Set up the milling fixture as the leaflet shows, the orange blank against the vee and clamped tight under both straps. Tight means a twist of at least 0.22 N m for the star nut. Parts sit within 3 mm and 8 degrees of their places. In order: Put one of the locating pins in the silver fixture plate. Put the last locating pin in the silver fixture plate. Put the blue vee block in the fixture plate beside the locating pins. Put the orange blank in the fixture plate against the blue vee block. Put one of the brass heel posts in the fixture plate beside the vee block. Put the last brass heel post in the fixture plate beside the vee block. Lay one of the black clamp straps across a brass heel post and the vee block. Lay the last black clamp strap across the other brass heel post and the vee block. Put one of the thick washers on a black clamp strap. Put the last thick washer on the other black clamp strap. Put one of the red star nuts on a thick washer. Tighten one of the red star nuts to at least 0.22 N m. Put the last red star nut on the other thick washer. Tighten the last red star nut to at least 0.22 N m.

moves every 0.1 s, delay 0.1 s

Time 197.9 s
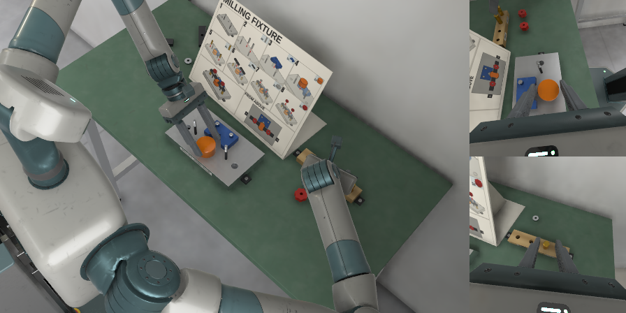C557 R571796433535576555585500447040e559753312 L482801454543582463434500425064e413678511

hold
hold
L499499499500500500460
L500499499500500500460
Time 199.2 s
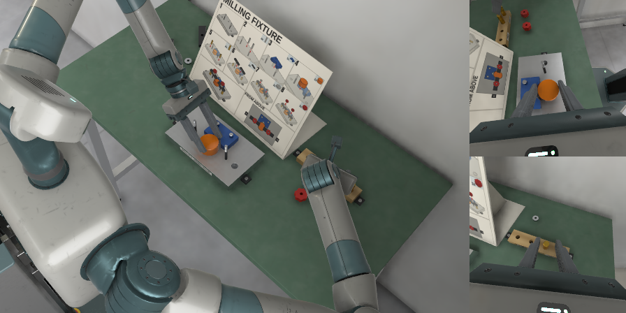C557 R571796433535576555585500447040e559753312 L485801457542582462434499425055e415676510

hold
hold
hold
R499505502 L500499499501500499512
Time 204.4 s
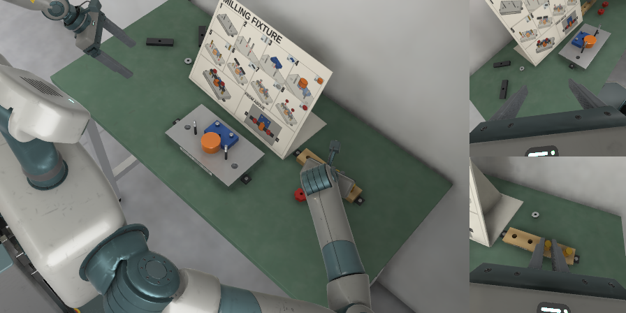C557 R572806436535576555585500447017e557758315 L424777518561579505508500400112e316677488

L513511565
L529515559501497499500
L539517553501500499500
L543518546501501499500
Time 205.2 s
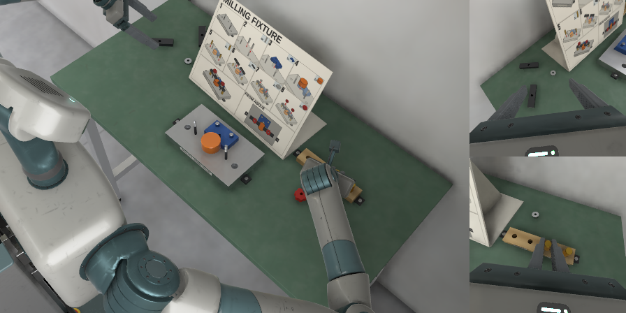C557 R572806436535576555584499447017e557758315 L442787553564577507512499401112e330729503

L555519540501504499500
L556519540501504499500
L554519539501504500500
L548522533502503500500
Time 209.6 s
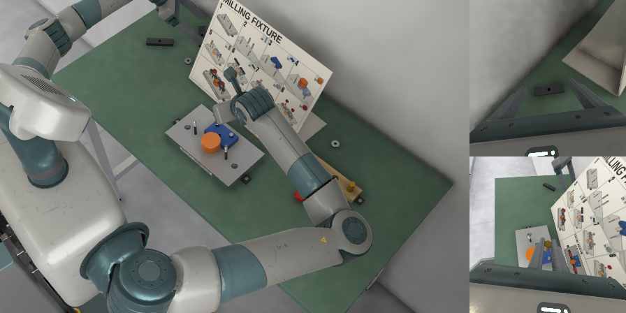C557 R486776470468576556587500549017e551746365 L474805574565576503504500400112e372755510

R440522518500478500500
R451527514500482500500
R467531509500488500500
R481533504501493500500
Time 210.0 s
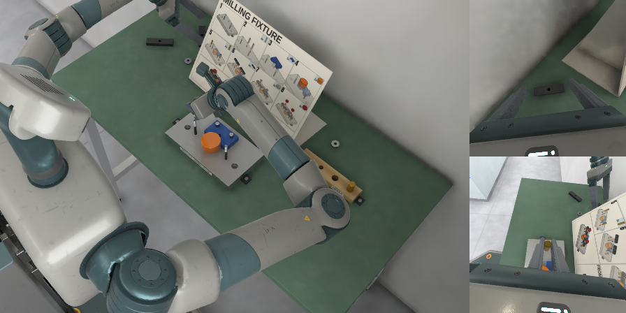C557 R468783477455576547572501569017e543750376 L474805574565576503504500400112e372755510

R492532500
R498531498
R500527498
R500522499500500500500e496510497
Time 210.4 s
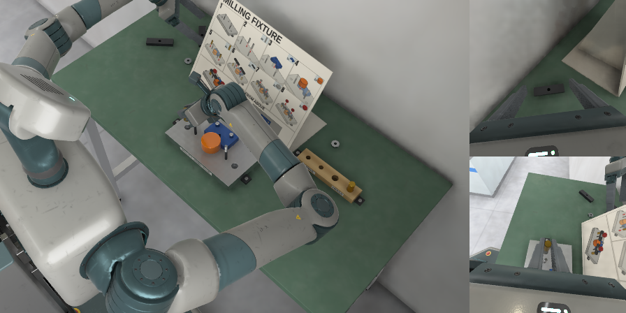C557 R464794478453576545570500572017e540756375 L474805574565576503504500400112e372755510

R500514499e498505499
R500507499
hold
hold
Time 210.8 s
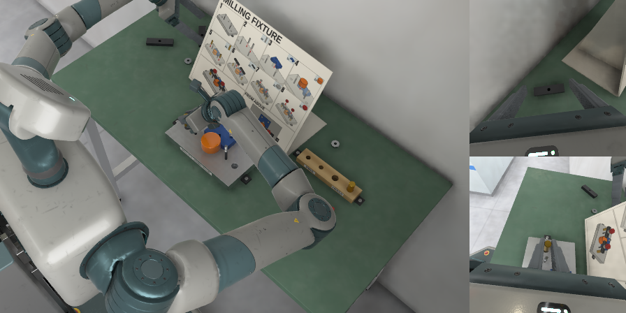C557 R464799478453576545569500572017e540758375 L474805574565576503504500400112e372755510

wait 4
R500500498
R500502497
R500503497501500500500
R500504497
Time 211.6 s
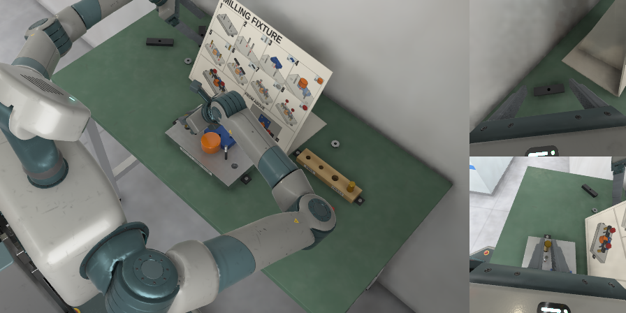C557 R465800477453576545570500572017e540758374 L474805574565576503504500400112e372755510

R500504498
R500505498
R500509499
R499512499
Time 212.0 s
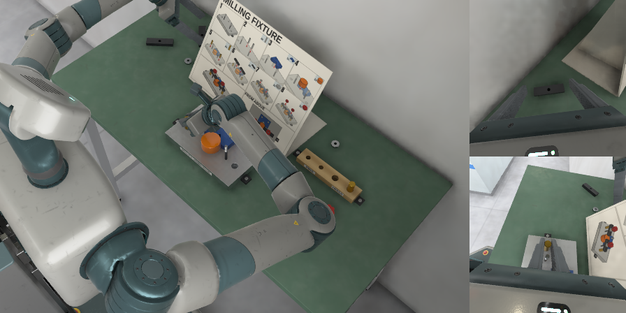C557 R465802477453576546569500572017e540759374 L474805574565576503504500400112e372755510

R500511499
hold
hold
hold
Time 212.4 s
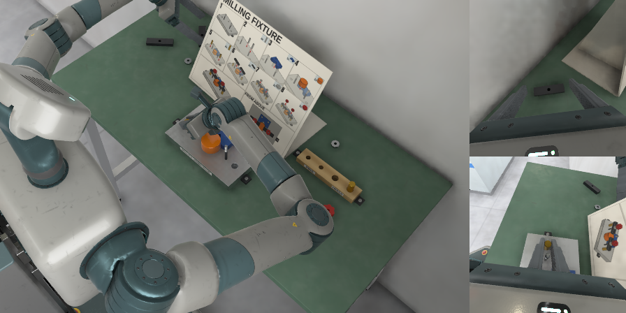C557 R465805477453576546570500572017e539761373 L474805574565576503504500400112e372755510

hold
R499500498500500500512
hold
hold
hold
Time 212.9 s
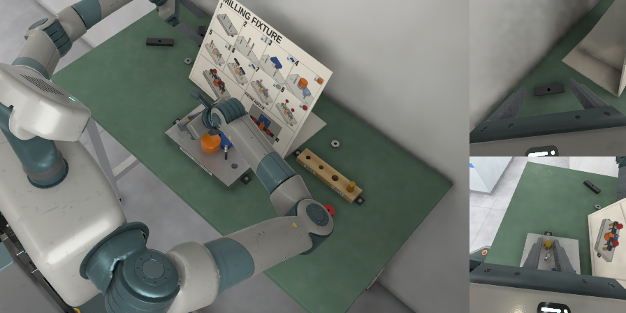C557 R464805477453576546570500572029e539761373 L474805574565576503504500400112e372755510

R500494498
R502486497
R504473496
R506460494
R511451491500502500500
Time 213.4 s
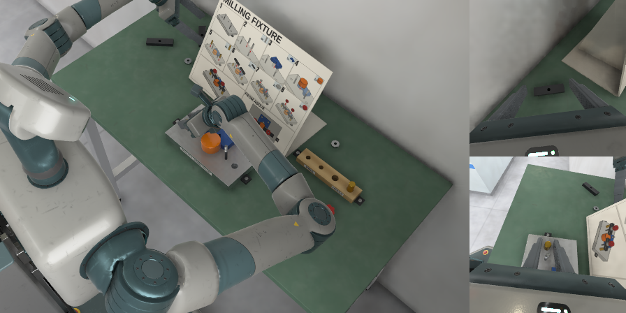C557 R465799477453576546570500572029e541758373 L474805574565576503504500400112e372755510

R519448487500505500500
R532453482500510500500
R546462477500515500500
R556473474499520500503
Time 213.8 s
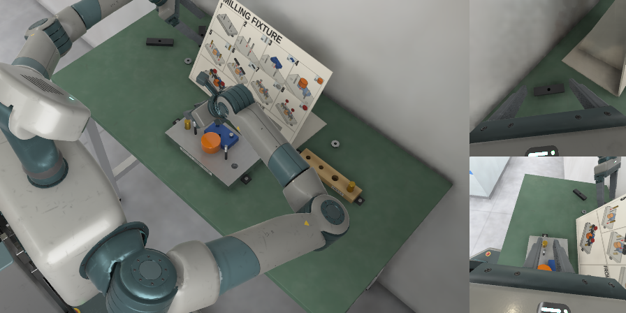C557 R474783472458576550576500565029e548750368 L474805574565576502504500400112e372755510

R563480471499523500500
R566485471500525500500
R568487470500525500500
R568489470500525500500e519491450
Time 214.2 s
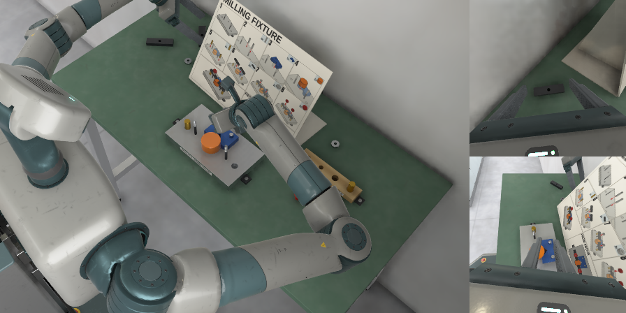C557 R495778463472576559590500543032e556747352 L474805574565576503504500400112e372755510

R568490469499525500500
R568493469499525500500
R569495468499526500500
R570498468499526500503
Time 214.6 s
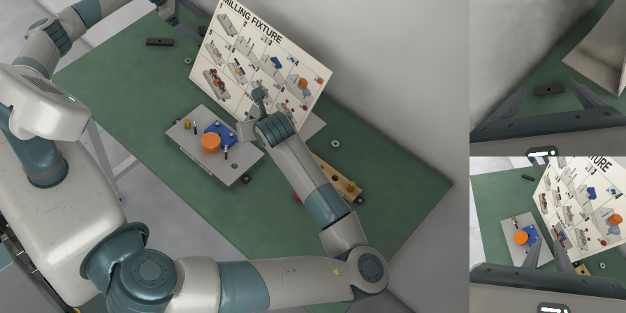C557 R517775453489576564599501516032e561745336 L474805574565576503504500400112e372755510

R569500467500526500500
R569503467500526499500e505497458
R569505466500526499500
R569506467499526499503
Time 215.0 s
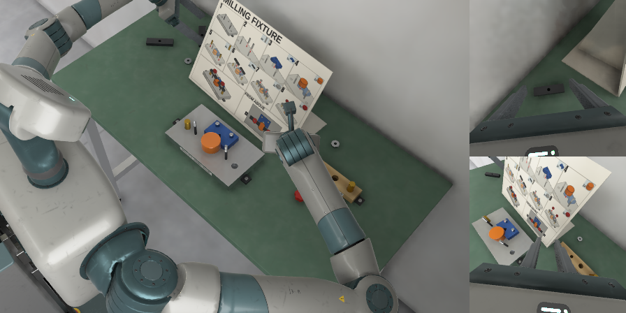C557 R539776443508576564599501487035e563744322 L474805574565576503504500400112e372755510

R569508467499526500500
R568510466499525500500
R568512465499525500500
R565514467500524500500
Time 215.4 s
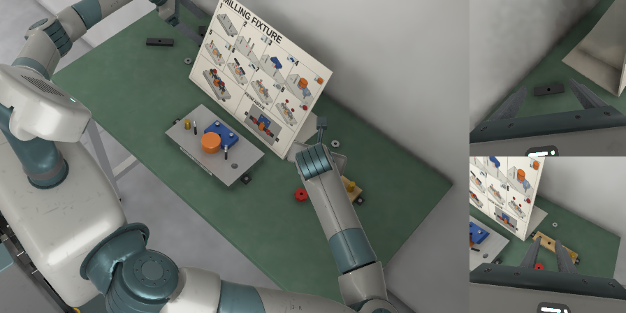C557 R561779432525577559592501460038e562744311 L474805574565576503504500400112e372755510

R560520470500523500500e496505481
R549526478500518499503e496508487
R533533488500512499500e495512494
R517535495
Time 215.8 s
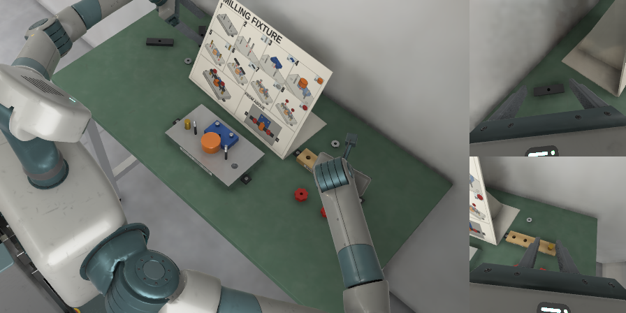C557 R578787425537577552581501441041e561747306 L474805574565576503504500400112e372755510

R508531500
R503522500
R501511500
hold
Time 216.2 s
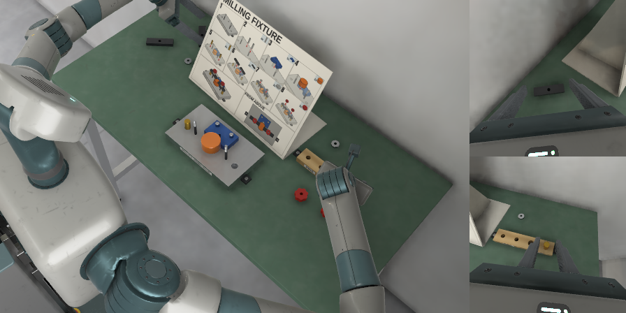C557 R580796425538577551580500440041e559750305 L474805574565576503504500400112e372755510

hold
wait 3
R500505501
R501512503
R502519505
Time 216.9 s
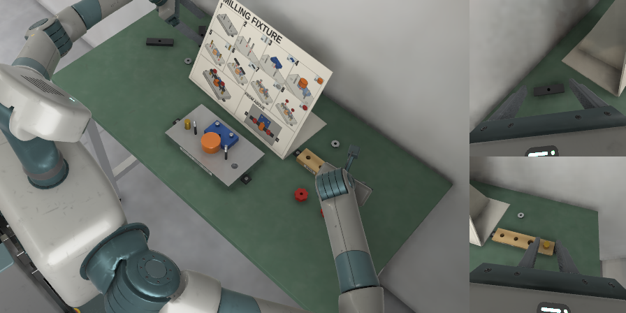C557 R580797425538577551580500440041e559751306 L474805574565576503504500400112e372755510

R503521506
R503521505499500500500
R503517503
R502511501
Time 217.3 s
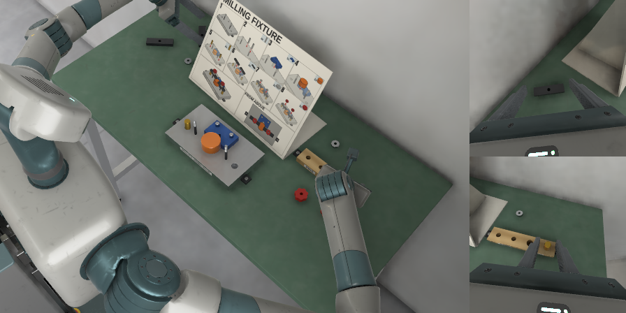C557 R581804427538578550580500440041e558755308 L474805574565576503504500400112e372755510

hold
hold
R499499499501500500460
R499499499
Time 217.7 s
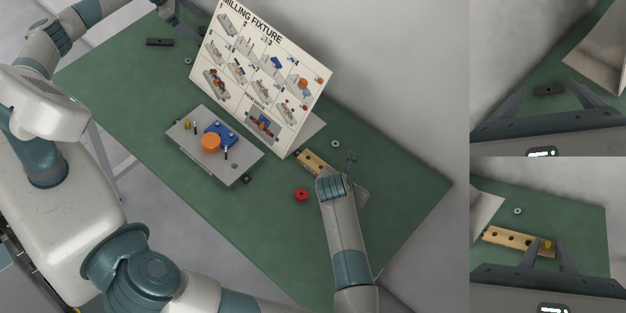C557 R582806427538578550580500440041e557755308 L474805574565576503504500400112e372755510

hold
R500499499500500500500
R500499499
hold
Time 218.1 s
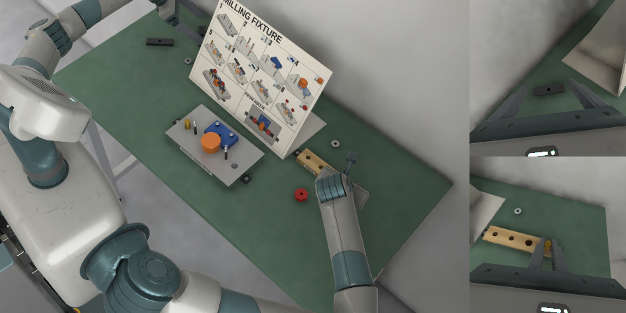C557 R582806427538578550580500440017e557756308 L474805574565576503504500400112e372755510

hold
R499491499
R499481499
R497467500500499500500
R492458501500497500500e509479504
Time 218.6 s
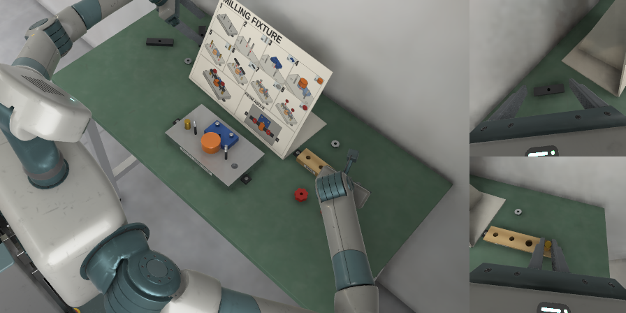C557 R582803427538578550580500440017e558754308 L474805574565576503504500400112e372755510

R476459504500492500500
R458466508500486500500
R442478511500481500500
R435485514500478500500
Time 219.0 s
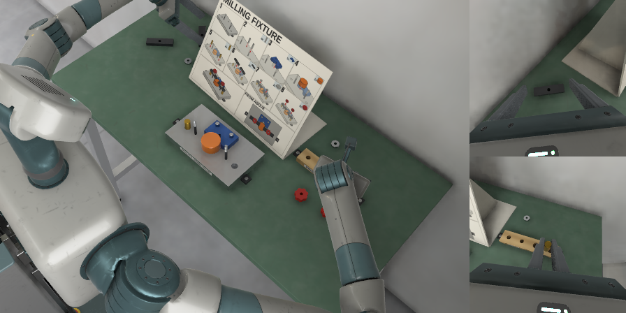C557 R574791429533578554585500448017e560749309 L474805574565576503504500400112e372755510

R431491514500477500500
R430493514500476501500e501500514
R429496514500476501500e501501517
R429497513500476501500e500502520
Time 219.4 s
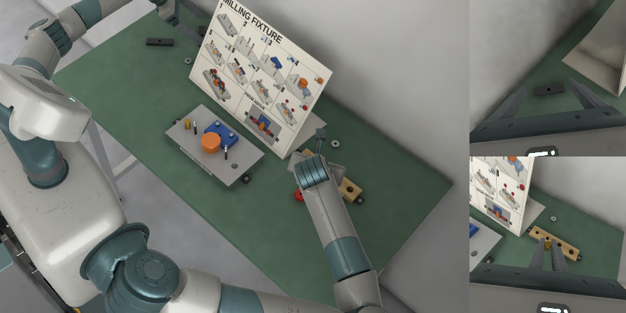C557 R552788435519578560596499471017e561749313 L474805574565576503504500400112e372755510

R429500513500476500500e500504521
R429502513501476500500e498505525
R429504512501477501500
R429506512500477501500
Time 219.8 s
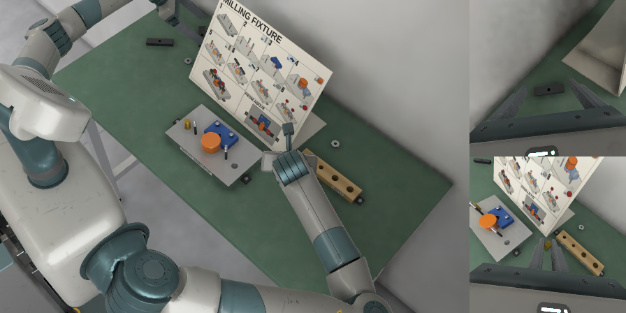C557 R529788440502578563600499497017e560750321 L474805574565576503504500400112e372755510

R431507511500477501500
R434508510500478500500
R447513508500482500500
R462519505500487500500
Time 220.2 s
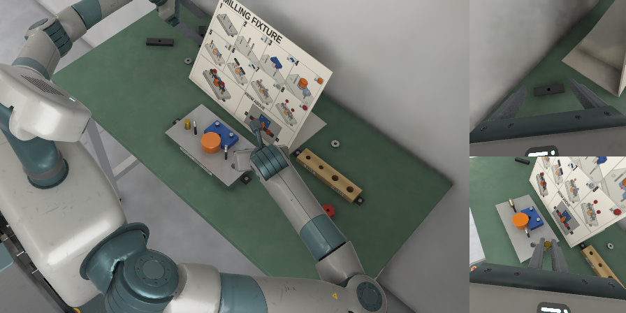C557 R507791444487578562598500522017e558754331 L474805574565576503504500400112e372755510

R479522502
R491521499
R497514499
hold
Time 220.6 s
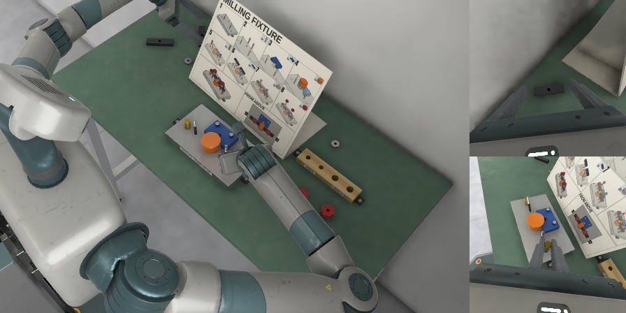C557 R500798445481578560595500530017e556758332 L474805574565576503504500400112e372755510

hold
hold
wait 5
R500500498e502497499
R500502497
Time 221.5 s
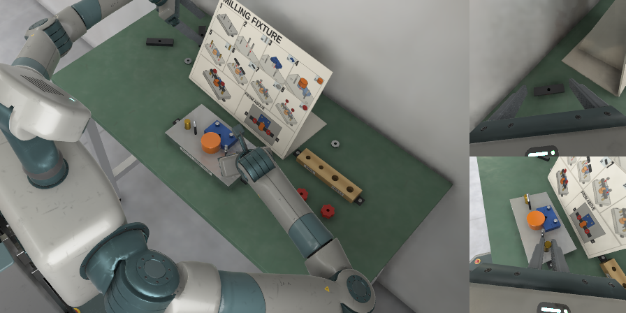C557 R500799445481578560595500530017e556759332 L474805574565576503504500400112e372755510

R500503497
R500504498
R500504499
R500505499
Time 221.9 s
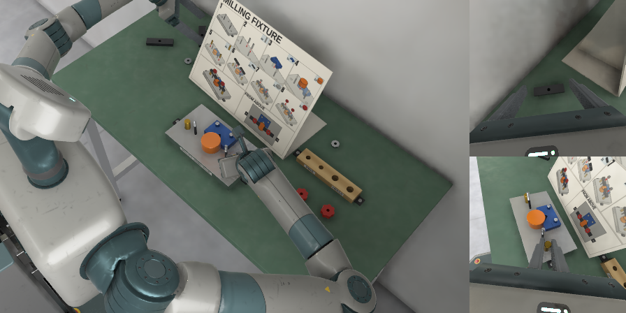C557 R500800445481578560595500530017e556759332 L474805574565576503504500400112e372755510

R500509499
R499513498
R500512498
hold
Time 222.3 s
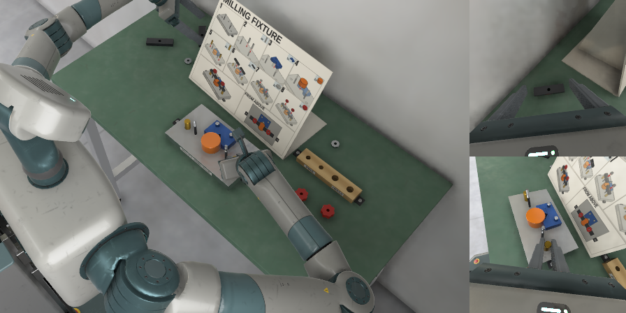C557 R500804445481578560595500530017e555761331 L474805574565576503504500400112e372755510

hold
hold
R500500499500500500512 L501506499
L503513498
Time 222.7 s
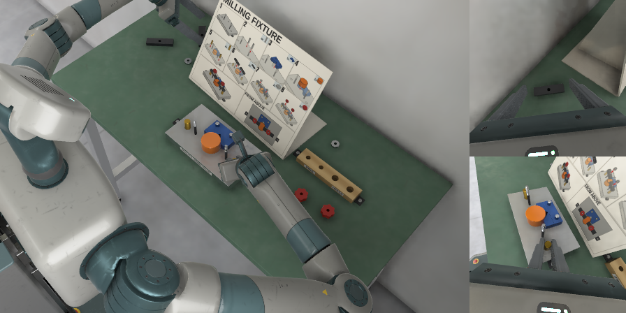C557 R500805445481578560595500530021e555761331 L474805574565576503504500400112e372755510

L505518498
R500497498 L505517498
R500490496 L503512499
R502481494
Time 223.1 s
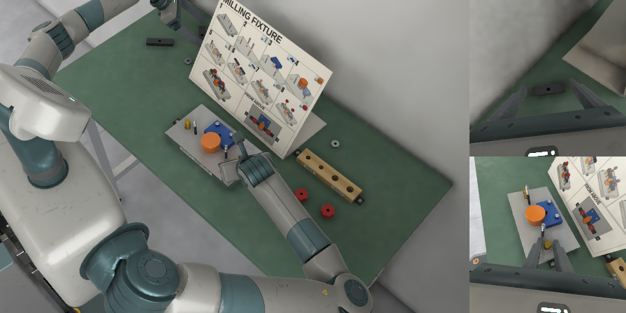C557 R500805445481578560595500530029e555761331 L475811574565576502504500400112e374758509

R506468491 L500501499
R514461489501502500503 L500499499500500500460
R532465492501506500500e514473485 L500498499500500500460
R550474497501510500500 L500498499500500500460
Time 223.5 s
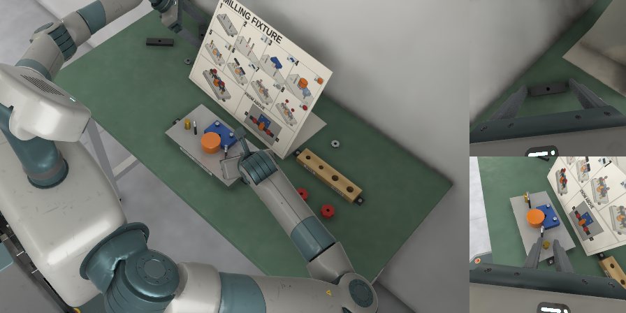C557 R503795443482577561596500529032e558755328 L475812574565576502504500400090e375758509

R564486501501513501500 L500498498500500500490
R571492505501514500504 L500498498500499500490
R573497507501515500500 L500498498500500500490
R573500511501515500500
